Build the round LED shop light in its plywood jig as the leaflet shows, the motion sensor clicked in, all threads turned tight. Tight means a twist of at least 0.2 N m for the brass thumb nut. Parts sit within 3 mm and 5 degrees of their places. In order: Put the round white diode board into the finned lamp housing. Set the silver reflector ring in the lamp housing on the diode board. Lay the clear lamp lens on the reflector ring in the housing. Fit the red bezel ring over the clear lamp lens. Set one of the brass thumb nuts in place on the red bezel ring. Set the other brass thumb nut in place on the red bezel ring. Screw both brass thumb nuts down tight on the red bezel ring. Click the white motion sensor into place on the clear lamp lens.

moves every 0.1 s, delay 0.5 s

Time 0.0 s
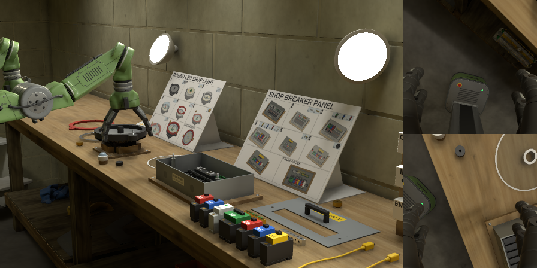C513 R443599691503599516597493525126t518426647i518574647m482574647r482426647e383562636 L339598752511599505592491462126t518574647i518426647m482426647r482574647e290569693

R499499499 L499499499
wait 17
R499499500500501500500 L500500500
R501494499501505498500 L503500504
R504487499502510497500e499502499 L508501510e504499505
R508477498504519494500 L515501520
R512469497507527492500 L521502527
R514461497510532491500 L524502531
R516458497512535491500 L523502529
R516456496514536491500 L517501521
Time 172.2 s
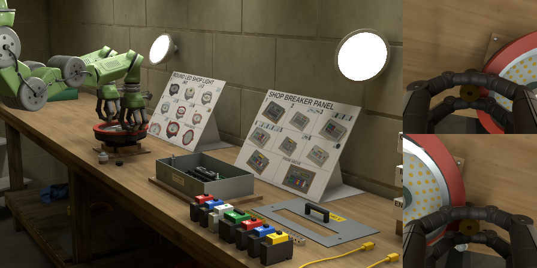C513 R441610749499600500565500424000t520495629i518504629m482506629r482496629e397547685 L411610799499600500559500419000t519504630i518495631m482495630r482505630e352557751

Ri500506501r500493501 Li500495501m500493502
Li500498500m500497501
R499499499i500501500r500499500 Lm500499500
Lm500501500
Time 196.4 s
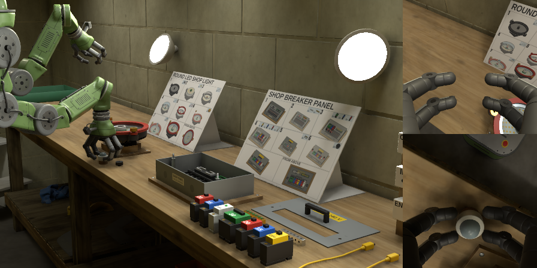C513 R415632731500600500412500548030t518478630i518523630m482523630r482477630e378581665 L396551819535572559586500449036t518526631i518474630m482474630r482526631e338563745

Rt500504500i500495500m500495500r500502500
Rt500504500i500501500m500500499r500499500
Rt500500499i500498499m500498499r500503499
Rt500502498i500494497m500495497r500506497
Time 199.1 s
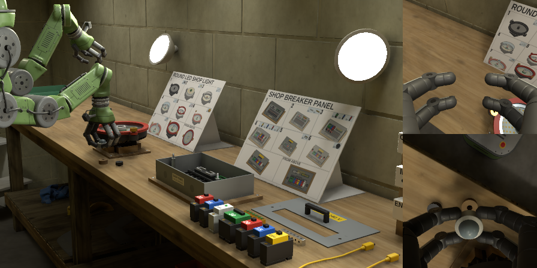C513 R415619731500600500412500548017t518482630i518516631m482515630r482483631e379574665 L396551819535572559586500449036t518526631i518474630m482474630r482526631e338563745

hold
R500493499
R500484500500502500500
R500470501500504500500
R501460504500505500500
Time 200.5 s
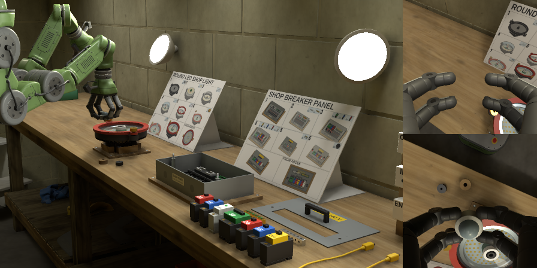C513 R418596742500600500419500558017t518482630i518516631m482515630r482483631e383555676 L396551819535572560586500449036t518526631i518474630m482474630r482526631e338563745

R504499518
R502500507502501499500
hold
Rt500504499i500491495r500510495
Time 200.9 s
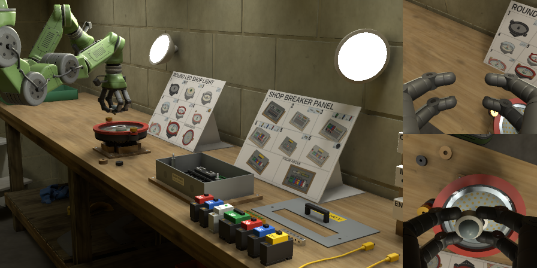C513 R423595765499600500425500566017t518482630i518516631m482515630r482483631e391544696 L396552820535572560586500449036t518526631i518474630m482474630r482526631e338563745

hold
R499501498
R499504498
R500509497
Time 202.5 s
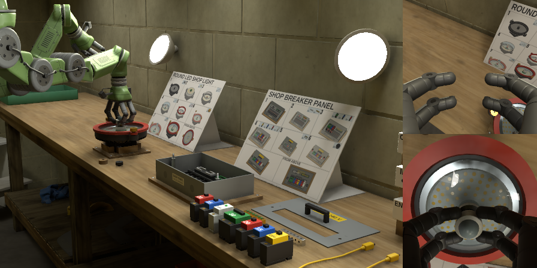C513 R426608774501600501428500569017t519482631i518516631m482515630r482483631e393546703 L396551820535572559586500449036t518526631i518474630m482474630r482526631e337563745

Rt500501500i500497499m500498499r500503499
R499500498t500499500i500501500m500501500r500499500
R499500498500500501500t500498500
Rt500497500i500503500m500502500r500498500
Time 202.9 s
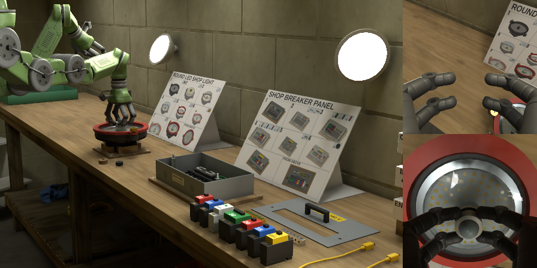C513 R426610775501600501428500569017t519483630i518516631m482515630r482483631e393547703 L396551819535572559586500449036t518526631i518474630m482474630r482526631e337563745

R500498498t500497500i500503500m500503500r500497500
R500493498500500500500t500495500i500507500m500508500r500494500
R500488498i500506500
R500487498
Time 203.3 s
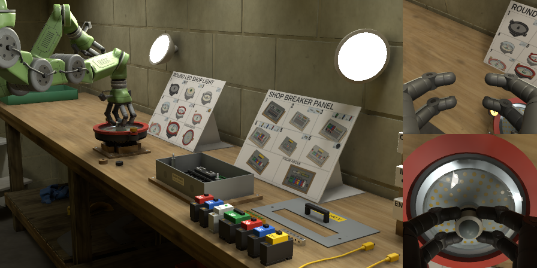C513 R426610775501600501428500569018t519482630i518516631m482515630r482483631e393547703 L396551819535572559586500449036t518526631i518474630m482474630r482526631e337563745

R499490497
R499494497
hold
hold
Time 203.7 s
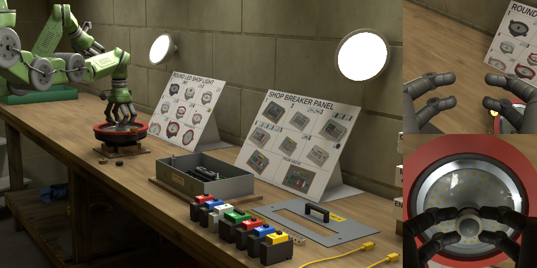C513 R426610775500600501428499569025t519478630i518519631m482519630r482480631e393546704 L396552820535572559586500449036t518526631i518474630m482474630r482526631e337563745

Rt500504500i500497500m500497500r500503500
Rt500506500i500495500m500495500r500505500
Ri500495500r500505500
Rt500503500i500495500m500495500r500505500
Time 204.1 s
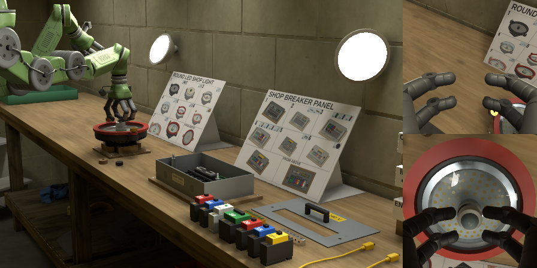C513 R426606774500600501428500569032t519476630i518524631m482524631r482476631e393545703 L396551819535572559586500449036t518526631i518474630m482474630r482526631e337563745

Rt500502500i500495500m500495500r500505500
Rt500502500i500495500m500495500r500505500
Rt500503500i500495500m500495500r500505500
Rt500503500i500495500m500495500r500505500
Rt500504500i500495500m500495500r500505500
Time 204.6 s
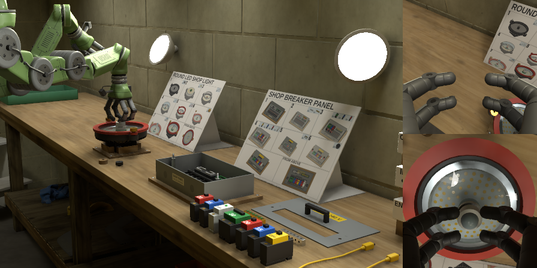C513 R426606774500600501428500569023t519481630i518520631m482520630r482480631e393544704 L396551820535572559586500449036t518526631i518474630m482474630r482526631e337563745

Rt500504500i500495500m500495500r500505500
Rt500504500i500495500m500495500r500505500
Rt500504500i500495500m500495500r500505500
Rt500504500i500495500m500495500r500505500
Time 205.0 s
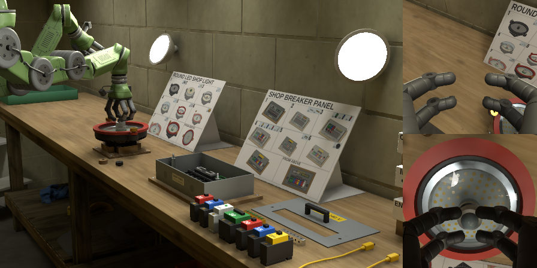C513 R426606774500600501428500569015t519483630i518514631m482514631r482486631e393544704 L396551820535572559586500449036t518526631i518474630m482474630r482526631e337563745

Rt500504500
Rt500504500
Rt500502500i500499499m500498499r500502499
R500500498t500502498i500495497m500495497r500506497
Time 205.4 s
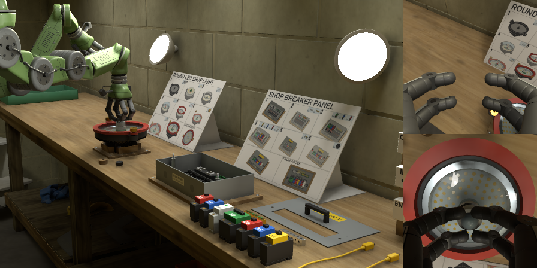C513 R426606774500600501428500569006t519487630i518509631m482509631r482491631e393544704 L396551820535572559586500449036t518526631i518474630m482474630r482526631e337563745

Ri500495497m500494497
hold
R499500498r500505497
Rm500495497
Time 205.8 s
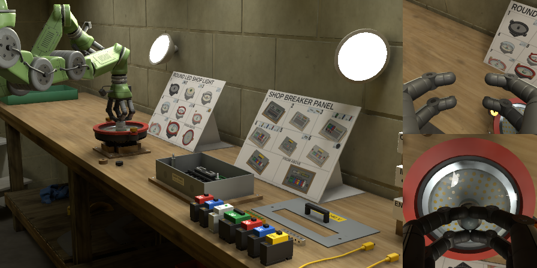C513 R426606774500600501428500569000t519492631i518505632m482506632r482494632e393544704 L396551820535572559586500449036t518526631i518474630m482474630r482526631e337563745

R499500498r500504497
R499501498i500497498m500496497
R499504497
R499507497
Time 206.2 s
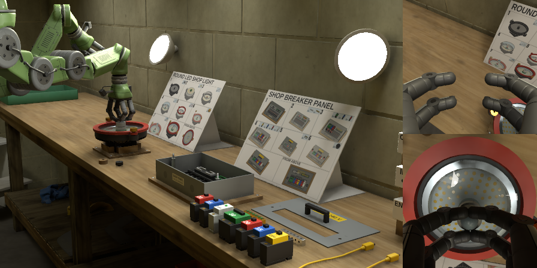C513 R427606775500600501428499569000t519492630i518504631m482506632r482494632e394544704 L396551820535572559586500449036t518526631i518474630m482474630r482526631e337563745

R499510497t500510493i500484489m500483488r500517488
R499513497t500519486i500473476m500472475r500528475
R499516497t500523481i500468468m500466466r500534466
R500518497r500533468
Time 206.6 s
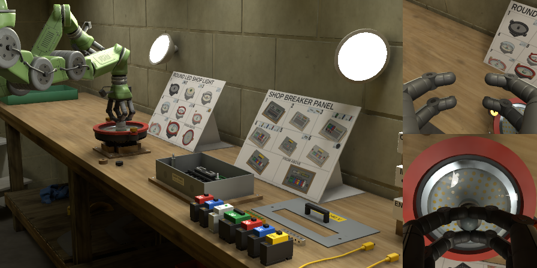C513 R426607775500600501428499569000t519492630i518504630m482506631r482494631e393544704 L396551819535572559586500449036t518526631i518474630m482474630r482526631e337563745

R500518497t499521483i500468470m500467468
R500516497
R500510497
R500504498t501522483
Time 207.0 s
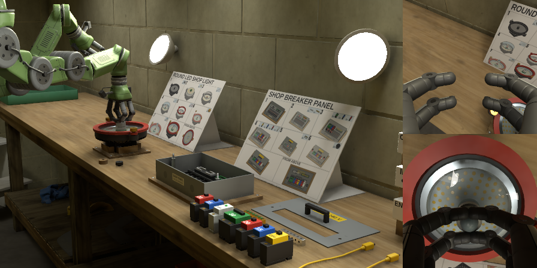C513 R426607775501600502428499569000t519493629i518504629m482505629r482495629e394545704 L396551819535572560586500449036t518526631i518474630m482474630r482526631e337563745

R501500498
R500497498i500468469r500534468
hold
Rt499521481i500468468
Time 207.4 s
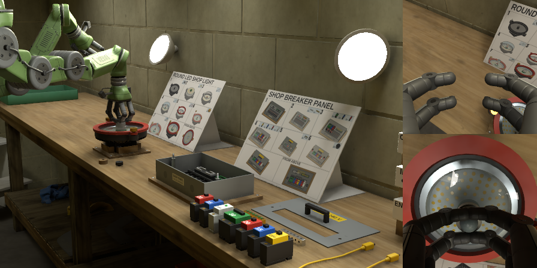C513 R426607775501600502428499569000t518494628i518504628m482505629r482495629e394545704 L396551819535572560586500449036t518526631i518474630m482474630r482526631e338563745

Rm500466466
hold
hold
Rt500520482i500469470m500467468r500532469
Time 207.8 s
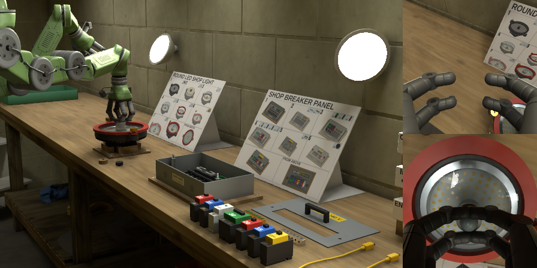C513 R426607775500600501428500569000t519495629i518504629m482505630r482495630e394545704 L397552820535572559586500449036t518526631i518474630m482474630r482526631e338563745

Rt500517485i500472474m500471473r500529473
Rt500505495i500488489m500487488r500513488
Rt500489500i500510499m500509498r500490498
Rt500483503i500519502m500518501r500482501
Rt500485504i500519503m500517502
Rt500491501
hold
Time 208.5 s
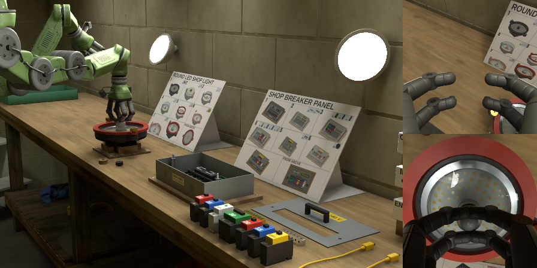C513 R426607775500600501428500569000t519495629i518504629m482505630r482495630e393545704 L396551820535572559586500449036t518526631i518474630m482474630r482526631e337563745

Ri500502500r500498500
hold
hold
hold
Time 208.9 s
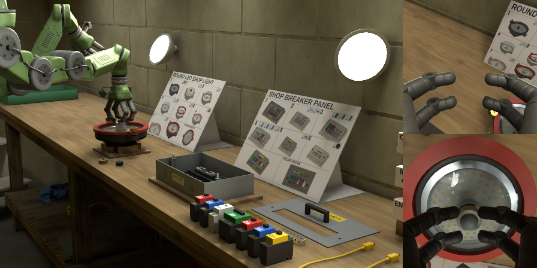C513 R426607775500600501428500569025t519478632i518520631m482520630r482480630e393545704 L396551820535572559586500449036t518526631i518474630m482474630r482526631e337563745

hold
R500498498
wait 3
R499501497
R499504497
R499507498
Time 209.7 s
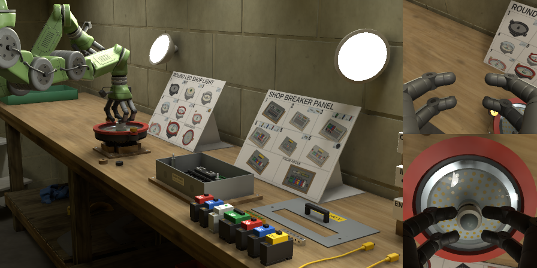C513 R426607775500600501428500569030t519477631i518523631m482523631r482477631e393544704 L396551820535572559586500449036t518526631i518474630m482474630r482526631e337563745

R499509498
R499507498
R499503498
hold
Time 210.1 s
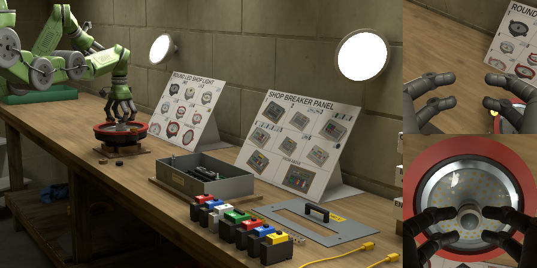C513 R426607774500600501428500569030t519477631i518523631m482523631r482477631e394544704 L396551820535572559586500449036t518526631i518474630m482474630r482526631e337563745

hold
Rt500506500i500495500m500495500r500505500
R499500498
Ri500495500m500495500r500505500
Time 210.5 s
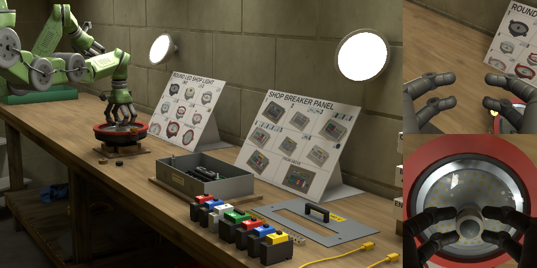C513 R426611774500600501428500569030t519477631i518523631m482523631r482477631e393546704 L396551820535572559586500449036t518526631i518474630m482474630r482526631e337563745

Rt500503500i500495500m500495500r500505500
Rt500497500i500495500m500495500r500505500
Rt500498499i500499499m500499499r500501499
Rt500500499i500498498m500499498r500502498
Ri500498498
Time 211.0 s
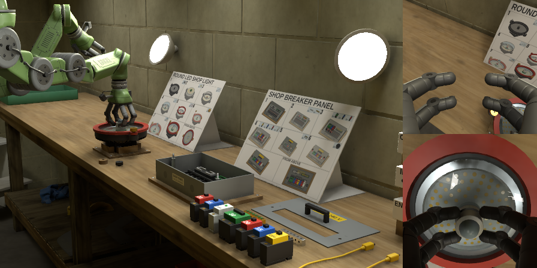C513 R426611775500600501428500569021t519482631i518519631m482519631r482481631e393546704 L396551819535572559586500449036t518526631i518474630m482474630r482526631e337563745

Rt500503500i500496499m500497500r500504499
Ri500496499m500498500
Rr500504499
hold
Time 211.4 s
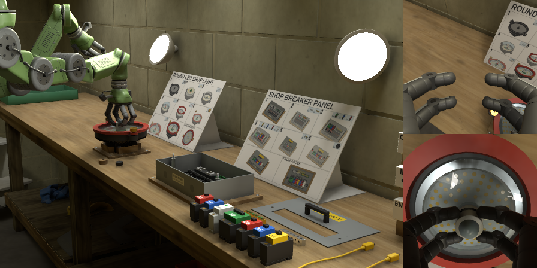C513 R426611775500600501428500569020t519480630i518517631m482515630r482484631e393546704 L396551819535572559586500449036t518526631i518474630m482474630r482526631e337563745

Rm500498499
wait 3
R500498498
hold
R500497498
hold
hold
Rt500501499i500497498r500502498
Rt500500499i500499500m500499500r500501500
Rt500499500i500501500m500501500r500499500
Rt500498500m500502500r500498500
Rt500498500i500502500m500503500r500497500
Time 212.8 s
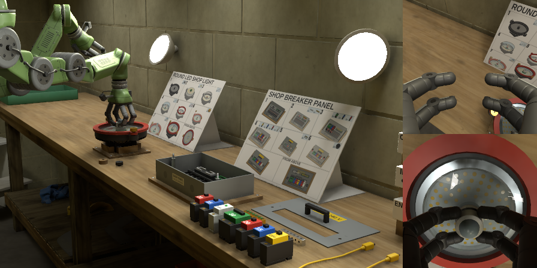C513 R426611775500600501428500569018t519482631i518517631m482515630r482484631e394546704 L396551820535572559586500449036t518526631i518474630m482474630r482526631e337563745

Rt500497500i500503500m500503500r500497500
Rt500495500i500506499m500507500r500493500
Rt500490500i500511499m500512500r500489500
Rm500511500r500490499
Rt500495501r500493500
Rt500498500
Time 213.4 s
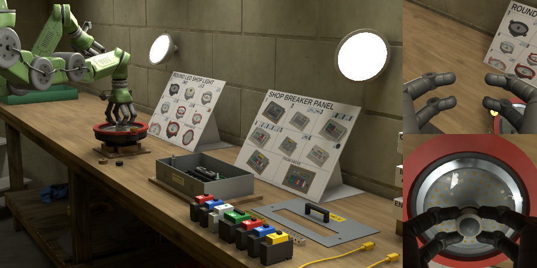C513 R427610775500600501428499569022t519480630i518518632m482516630r482483631e394546704 L396551819535572559586500449036t518526631i518474630m482474630r482526631e337563745

hold
hold
hold
hold
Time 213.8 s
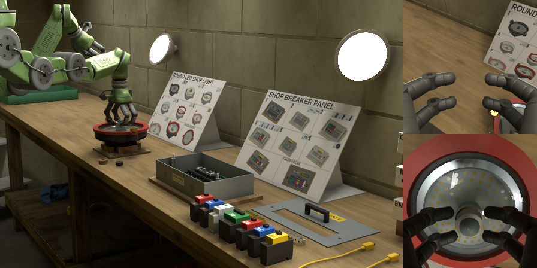C513 R427610775500600501428500569040t519472630i518527631m482526630r482473631e394546704 L396552820535572559586500449036t518526631i518474630m482474630r482526631e337563745

R499496497
R499493497
R499486495
R500478492502500498500
R501469483505500495500e493515480
R502464472507500493500e490525471
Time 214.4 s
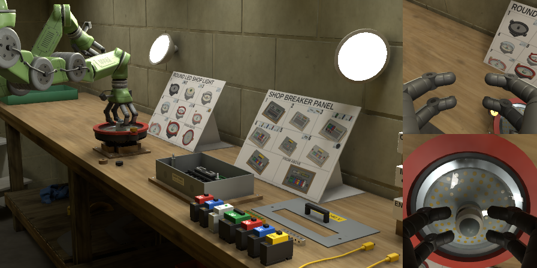C513 R427610775500600501428500569044t519469630i518530631m482529630r482470631e394546704 L396551820535572559586500449036t518526631i518474630m482474630r482526631e337563745

R503460462510500490500e487527461 Le500500500
R504460456511500488500
R504462456511501489500
R504466461510501490500
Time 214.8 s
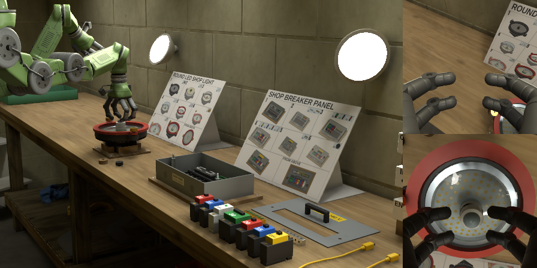C513 R427603773502600503428499569044t519469630i518530631m482529630r482470631e393546702 L396552820535572559586500449036t518526631i518474630m482474630r482526631e337563745

R504475472507500492500
R503484482503500495500
R501493491501500498500
R500497497
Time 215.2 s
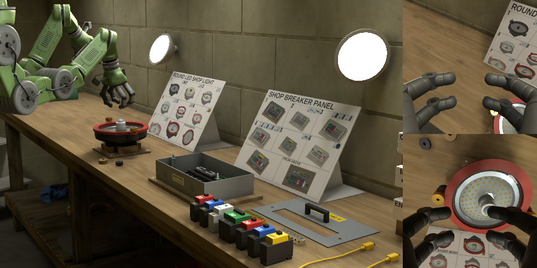C513 R428589760515598516427500569044t519470630i518530631m482529630r482470631e387557686 L396551819535572559586500449036t518526631i518474630m482474630r482526631e337563745

hold
hold
hold
hold
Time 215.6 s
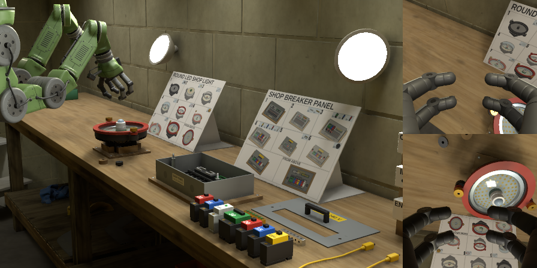C513 R430578748526593527428500569044t519469630i518530631m482529630r482470631e383562675 L396551819535572559586500449036t518526631i518474630m482474630r482526631e337563745

hold
hold
hold
hold
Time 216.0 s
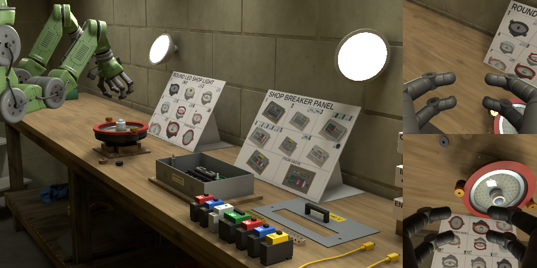C513 R430578748526593527428500569044t519470630i518530631m482529630r482470631e383562674 L396552820535572559586500449036t518526631i518474630m482474630r482526631e337563745

hold
hold
hold
hold
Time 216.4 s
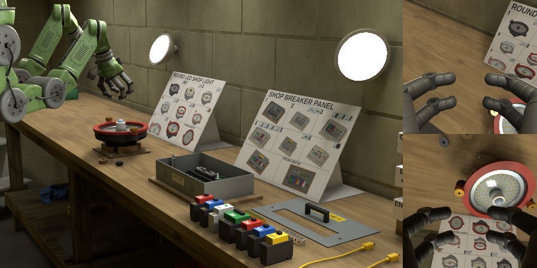C513 R430578748526593527428500569044t519470630i518530631m482529630r482470631e383562674 L396551819535572559586500449036t518526631i518474630m482474630r482526631e337563745

hold
hold
hold
hold
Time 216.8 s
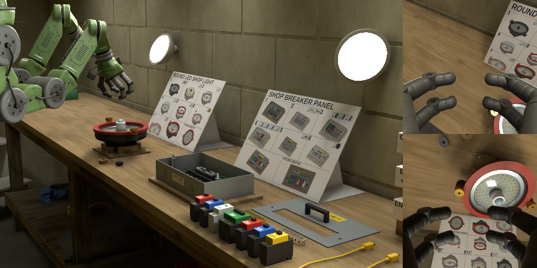C513 R430578748526593527428500569044t519470630i518530631m482529630r482470631e383562674 L396551819535572559586500449036t518526631i518474630m482474630r482526631e337563745

done
